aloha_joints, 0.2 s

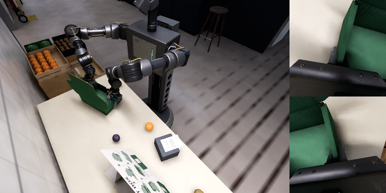R joints 98 36 -117 116 -61 -20 -22, 518 -245 24, 30 3 -95, 14 -99 1, 9. L joints 101 -8 -120 103 -64 -9 28, 478 2 19, 27 4 -96, 15 -99 0, 9. Torso joints 695. Base. Camera 849 628 921, -50 -43 -75, -66 75 1
[1.771, -0.136, -2.098, 1.791, -1.120, -0.165, 0.482, 0.08, 1.714, 0.635, -2.049, 2.029, -1.068, -0.353, -0.381, 0.08, 0.695, 0.000, 0.000, 0.000]

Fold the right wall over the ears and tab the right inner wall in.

[1.757, -0.154, -2.117, 1.783, -1.122, -0.206, 0.502, 0.04, 1.705, 0.618, -2.060, 2.022, -1.083, -0.373, -0.362, 0.05, 0.695, 0.000, 0.000, 0.000]
